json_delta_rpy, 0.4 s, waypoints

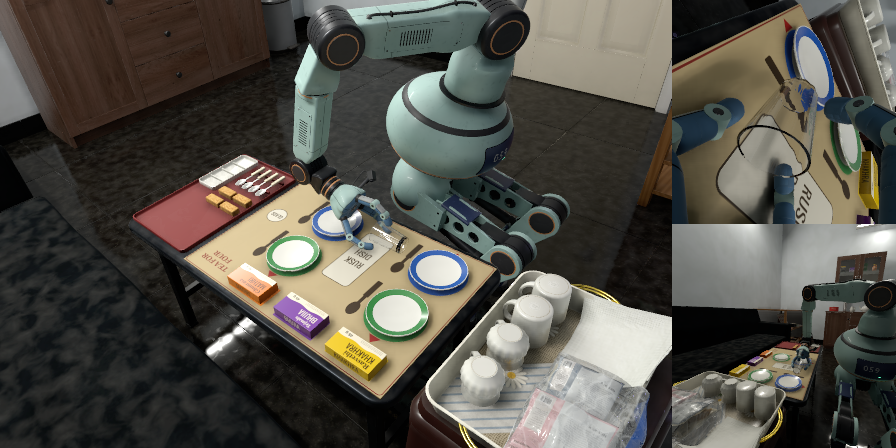R -71 -355 467, 91 1 -41, 22 -86 46, 70, tips 0 -43 146, 37 21 147, -37 22 147. Base. Camera 533 -1086 1240, -57 55 -62, 74 67 -8

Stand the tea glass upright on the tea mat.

{"arm": {"position": {"x": -0.1, "y": -0.1, "z": 0.0}, "rotation": {"roll": 0.0, "pitch": 0.1, "yaw": -0.5}, "grip": 0.38, "thumb": {"thumb_x": 0.0, "thumb_y": 11.0, "thumb_z": 0.0}, "index": {"index_x": -10.0, "index_y": -6.0, "index_z": 0.0}, "middle": {"middle_x": 10.0, "middle_y": -6.0, "middle_z": 0.0}}, "base": {"forward": 0.1, "left": 0.0, "turn_left": 0.0}}
